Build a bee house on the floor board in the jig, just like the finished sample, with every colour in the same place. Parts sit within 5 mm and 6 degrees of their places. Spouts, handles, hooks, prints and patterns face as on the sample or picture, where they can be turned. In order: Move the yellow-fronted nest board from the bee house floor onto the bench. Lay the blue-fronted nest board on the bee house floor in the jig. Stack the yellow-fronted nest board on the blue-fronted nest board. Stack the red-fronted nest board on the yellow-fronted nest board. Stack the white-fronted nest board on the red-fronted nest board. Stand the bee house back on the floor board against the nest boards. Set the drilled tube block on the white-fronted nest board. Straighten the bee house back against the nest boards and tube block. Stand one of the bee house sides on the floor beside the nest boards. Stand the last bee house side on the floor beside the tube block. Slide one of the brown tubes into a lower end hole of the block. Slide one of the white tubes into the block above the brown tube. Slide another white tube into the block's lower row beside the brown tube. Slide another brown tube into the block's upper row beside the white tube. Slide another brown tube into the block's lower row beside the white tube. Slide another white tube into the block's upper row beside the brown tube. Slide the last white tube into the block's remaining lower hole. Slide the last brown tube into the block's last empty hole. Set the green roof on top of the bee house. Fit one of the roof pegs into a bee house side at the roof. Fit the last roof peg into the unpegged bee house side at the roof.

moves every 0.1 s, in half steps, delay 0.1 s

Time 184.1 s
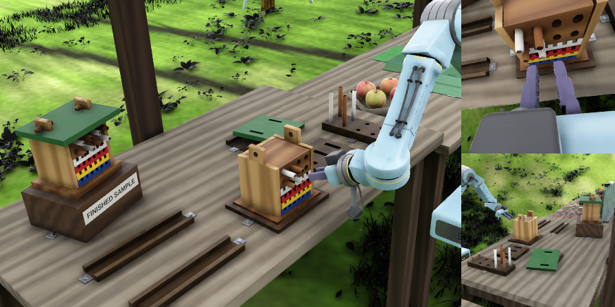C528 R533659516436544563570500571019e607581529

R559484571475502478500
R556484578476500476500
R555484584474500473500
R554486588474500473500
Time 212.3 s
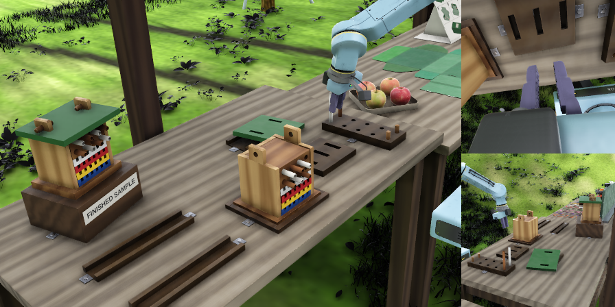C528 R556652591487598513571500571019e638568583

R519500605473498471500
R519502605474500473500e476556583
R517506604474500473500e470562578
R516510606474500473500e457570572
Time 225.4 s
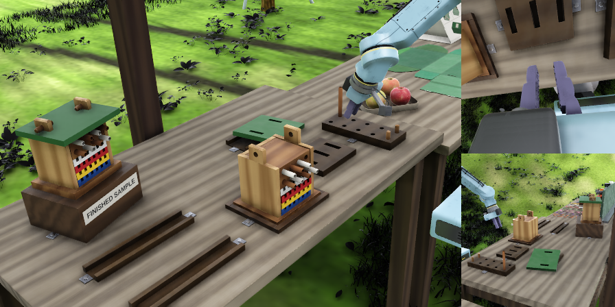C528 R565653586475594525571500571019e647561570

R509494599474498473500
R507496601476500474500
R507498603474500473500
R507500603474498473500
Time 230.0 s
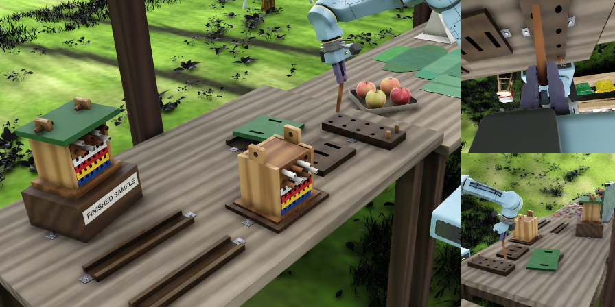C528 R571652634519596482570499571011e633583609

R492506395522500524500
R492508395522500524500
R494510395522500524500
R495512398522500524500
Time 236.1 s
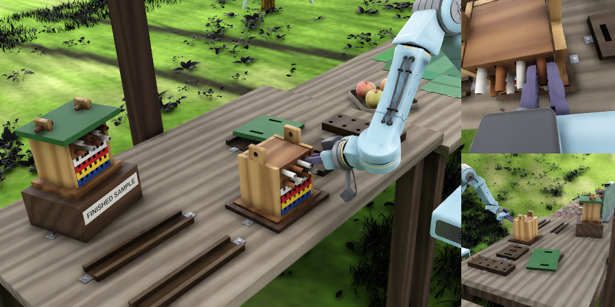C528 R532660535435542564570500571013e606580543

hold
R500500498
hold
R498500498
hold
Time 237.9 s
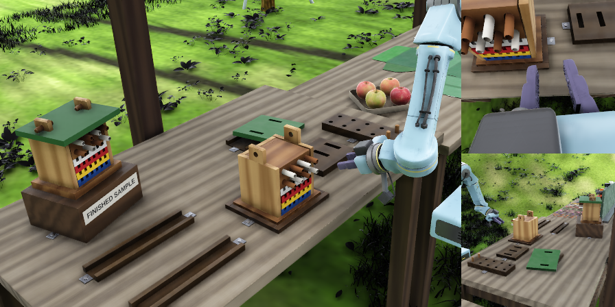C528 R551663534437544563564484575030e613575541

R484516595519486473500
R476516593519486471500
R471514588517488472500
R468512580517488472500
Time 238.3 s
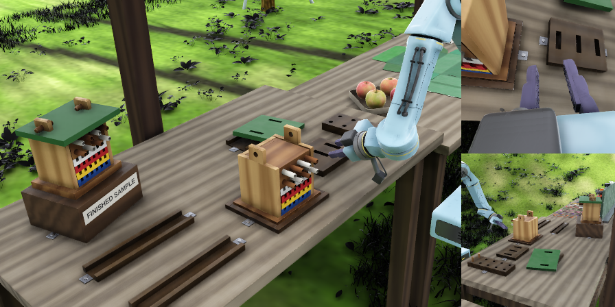C528 R548666556440548564550460577030e614573551

R466514577519486473500
R467514574519486473500
R466514571519486473500
R466512567519486475500
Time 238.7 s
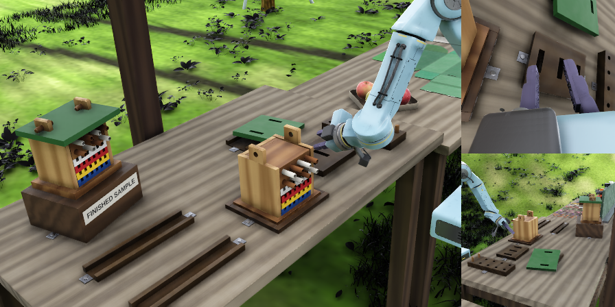C528 R540670575445552566529438573030e610576560

R467512563519486473500
R467512561519488473500
R468512557519488473500
R471512554519486475500
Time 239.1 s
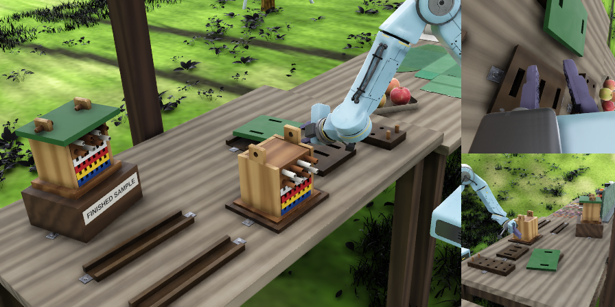C528 R533672588449553568510426566030e607579563

R471512552519486475500
R469512550519486473500
R470514544517488474500
R478518535514490480500
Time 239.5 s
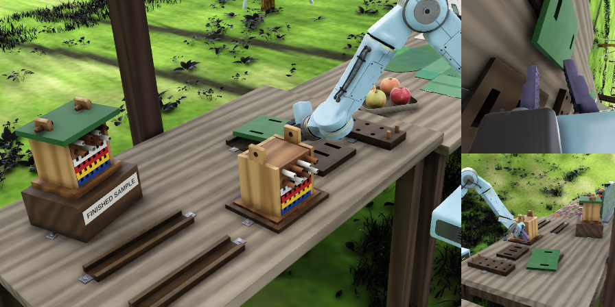C528 R527675599453553570488417555030e602584566

R483522526508494487500
R490520512505496495500
R495514505
hold
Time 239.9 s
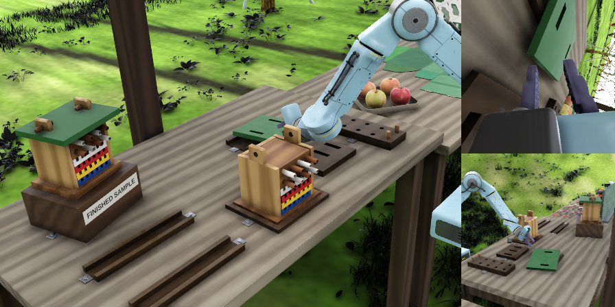C528 R523679605456553572476415548030e598588568

R500502500
R500500500
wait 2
R498502500
R496506499
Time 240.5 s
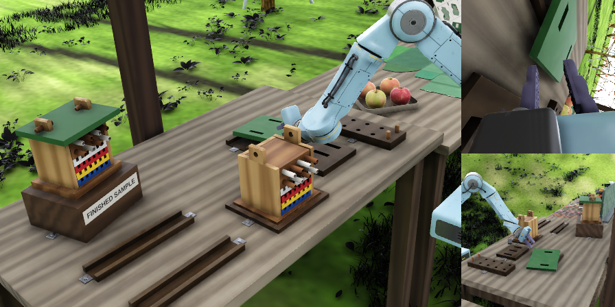C528 R522680605455553572476415547030e597589568

R494512501
R491516503
R491518503
R491520505500500502500
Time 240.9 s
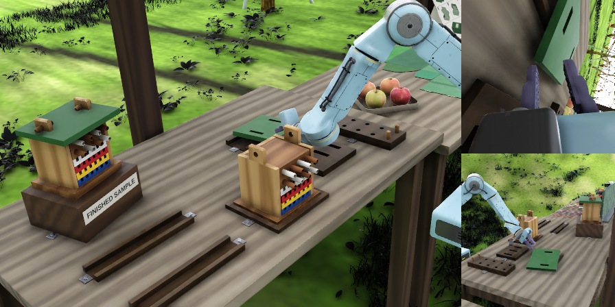C528 R521683606455553572476415547030e594592568

R490516509
R490514510
R492510511
R492508513
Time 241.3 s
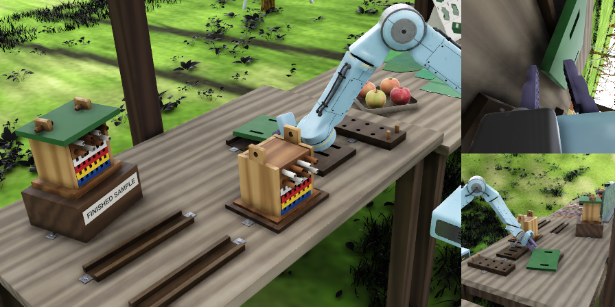C528 R519686607455553572477415547030e593594569

R492508513
R494508509
R497504506
R497502506
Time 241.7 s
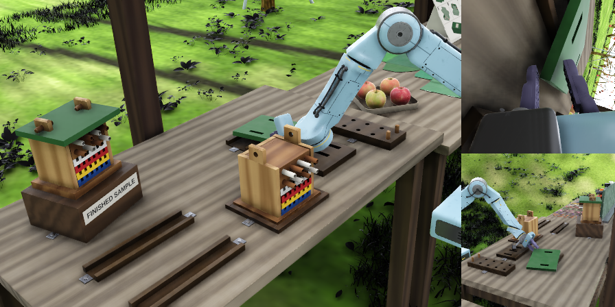C528 R518688610455553572477415547030e591596571

hold
hold
R500500498500500500470
hold
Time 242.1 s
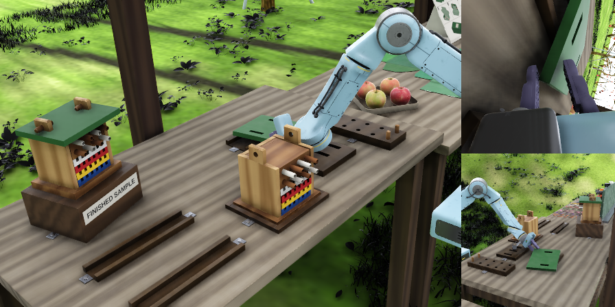C528 R517688610455553572477415547030e591597571

R500500500
hold
hold
hold
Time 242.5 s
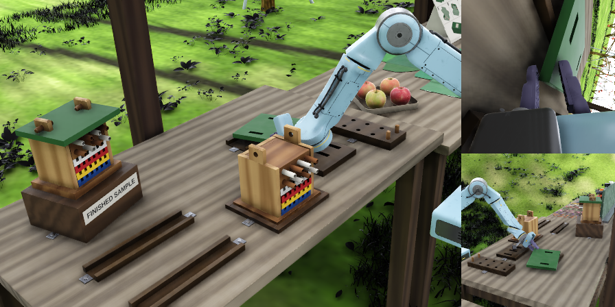C528 R517688610454551573477414546024e591597571

hold
R500500500500500500500
R500496500504502503500
R500488500509504508500
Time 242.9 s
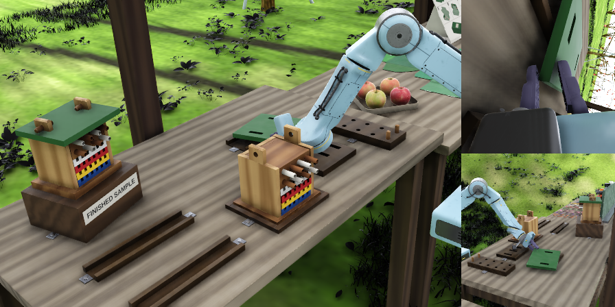C528 R517687610454548575480412544023e590597569

R500480502514504513500
R502476502520506516500
R500472502523506518500
R500470502523506518500
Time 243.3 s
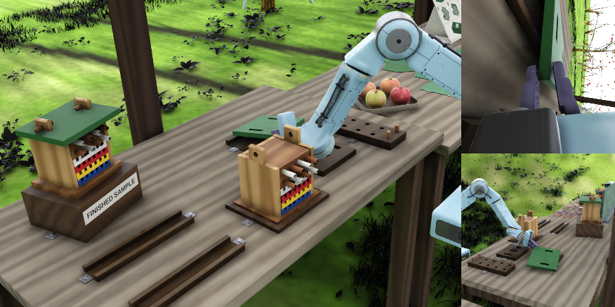C528 R517682611452532582491406532017e589598565

R500466502521506518500
R500466500521506518500
R500468500522506516500
R500476500516504511500
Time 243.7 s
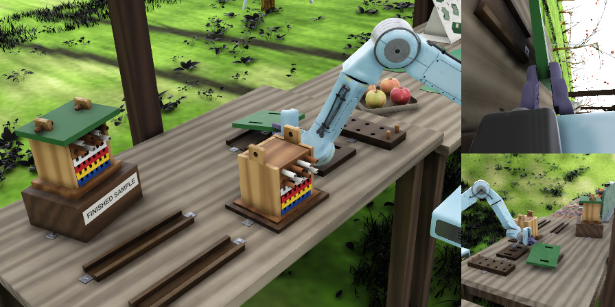C528 R517675611453511587505401516013e586600559

R500484500511502508500
hold
R500498500
hold
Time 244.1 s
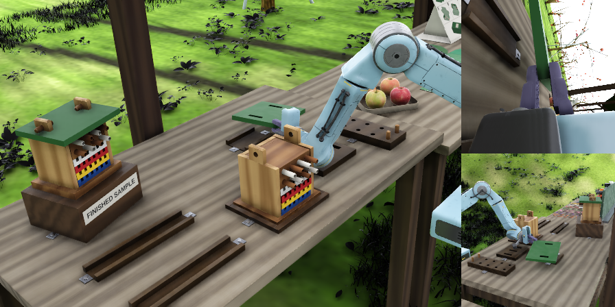C528 R517672611453504588510401510013e585602556

hold
R509492493504502501500
R521484485
R538472470
R552464458502502498500
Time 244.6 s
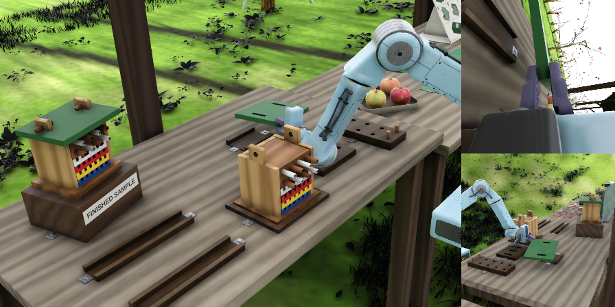C528 R520670609454503589510401509013e586600554

R559454449502504498500
R558452443502504498500
R553450440504504499500
R550448435
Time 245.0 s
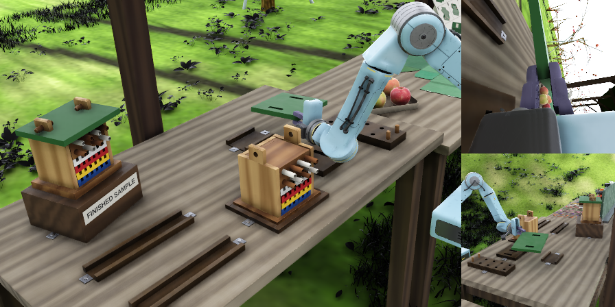C528 R533660597457503590509401508013e595589548

R542446434502502498500
R534446431503504496500
R523448425
R512448421504502499500
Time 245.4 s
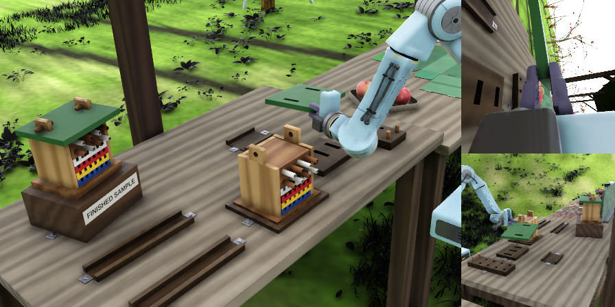C528 R541649582459503591508401507013e606580540

R501452421504504499500
R490456417502504498500
R480464415502502498500
R471472418505504497500
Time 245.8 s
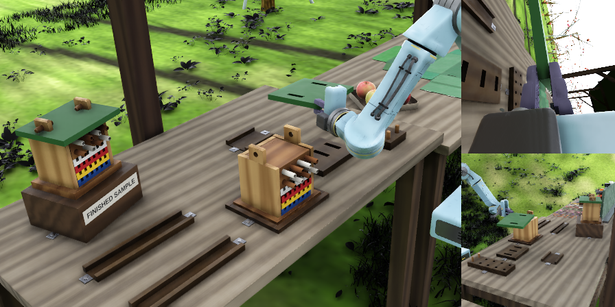C528 R541639564462503592507400506013e613576532

R464480417505504497500
R457486418504504499500
R455492419504504499500
R451498419503506496500e467546454
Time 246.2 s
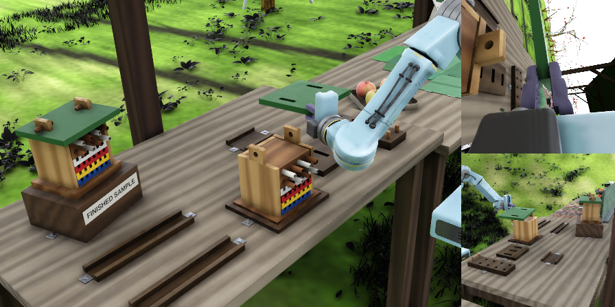C528 R532635544466502594505400504013e609583519

R451502419503506496500
R451504421505506497500
R451506421507506497500
R452508425505506497500
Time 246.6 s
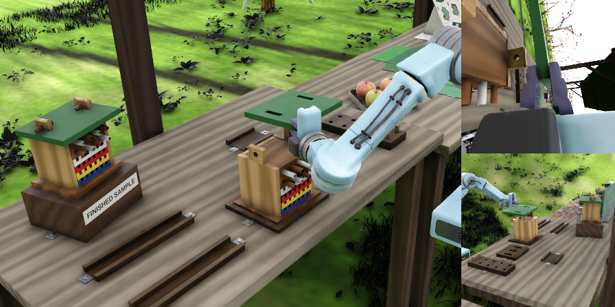C528 R523636528471501596503400502013e603593510

R457512432505506497500
R465516441505506497500
R476520463
R487522484
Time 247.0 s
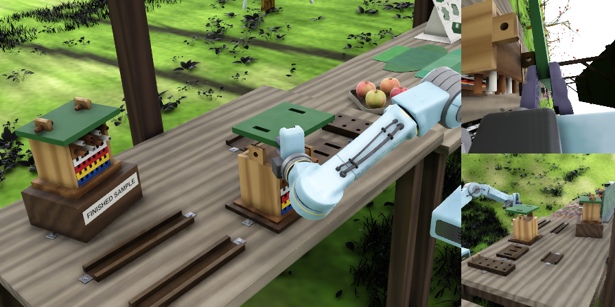C528 R514639514476500597500400500013e596610499

R495518495502500500500
R498512498
hold
hold
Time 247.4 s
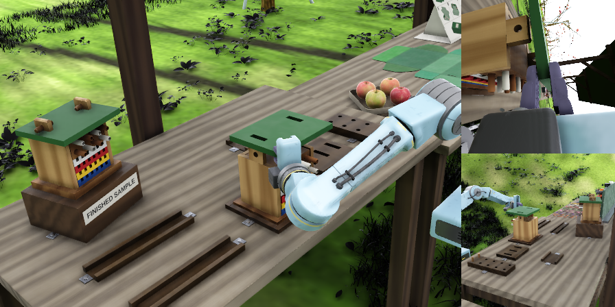C528 R513643513476500597500400500013e594615497

hold
R500500500
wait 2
R498500498504500501500
R497504495506498501500
R497506493506496501500
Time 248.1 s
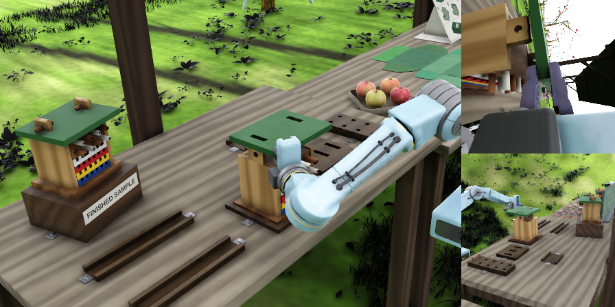C528 R513643512476499597501400499013e594616497

R499506496
R498508498
R498510500502500500500
R500510500
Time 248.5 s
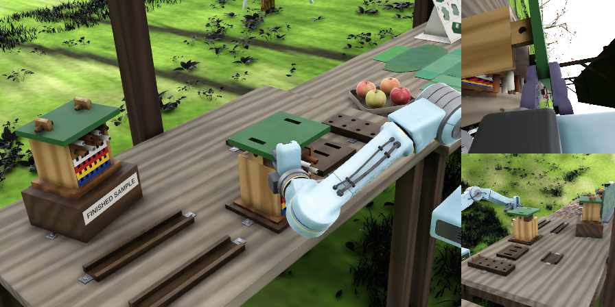C528 R512645511474497597501400498013e594617496

R502510500
R500512500
R500514500
R500516500
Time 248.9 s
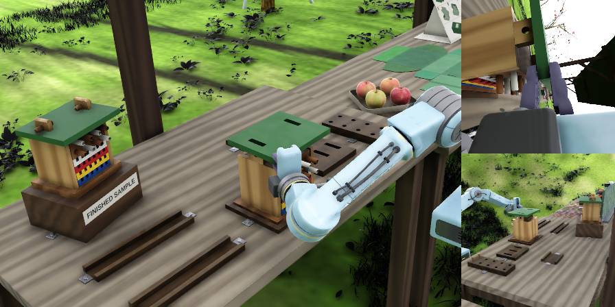C528 R512646511474495596503400496013e594618495

R500516500
R500518500
R502518500
R502516498
